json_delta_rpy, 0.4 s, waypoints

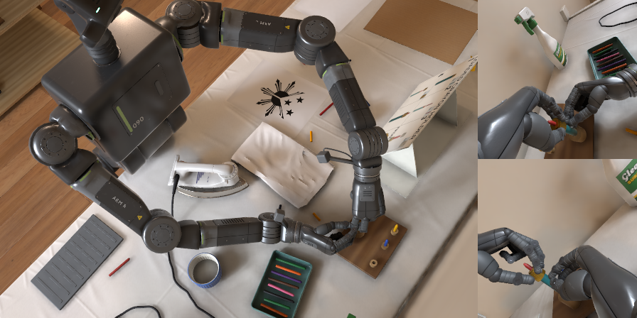R 603 149 80, 41 91 0, 91 -41 0, 0, tips 17 47 122, 25 56 126, 5 45 122, -10 41 64, -22 40 58. L 607 160 125, 0 0 -100, -61 79 0, 11, tips 12 -32 123, 23 -53 123, 6 -63 126, -10 -43 56, -22 -42 51. Base. Camera 794 -282 1270, -41 29 -86, 75 65 -14

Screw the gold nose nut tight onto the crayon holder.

{"right": {"position": {"x": -0.1, "y": 0.5, "z": -0.1}, "grip": 0.22, "thumb": {"thumb_x": -1.9, "thumb_y": -20.1, "thumb_z": 2.0}, "index": {"index_x": -0.1, "index_y": 10.4, "index_z": 0.0}, "middle": {"middle_x": 1.2, "middle_y": 18.8, "middle_z": 2.7}, "ring": {"ring_x": 0.0, "ring_y": -0.6, "ring_z": 1.2}, "little": {"little_x": 0.5, "little_y": 0.0, "little_z": 1.0}}, "left": {"position": {"x": -0.2, "y": -0.5, "z": -0.2}, "rotation": {"roll": 0.0, "pitch": 0.1, "yaw": 0.0}, "grip": 0.00, "thumb": {"thumb_x": 4.0, "thumb_y": -23.0, "thumb_z": -9.0}, "index": {"index_x": -1.1, "index_y": 3.0, "index_z": -1.0}, "middle": {"middle_x": -1.0, "middle_y": 16.0, "middle_z": -8.0}, "ring": {"ring_x": -0.1, "ring_y": -0.3, "ring_z": -0.1}, "little": {"little_x": 0.7, "little_y": 0.8, "little_z": 0.7}}, "base": {"forward": 0.2, "left": -0.2, "turn_left": 0.0}}
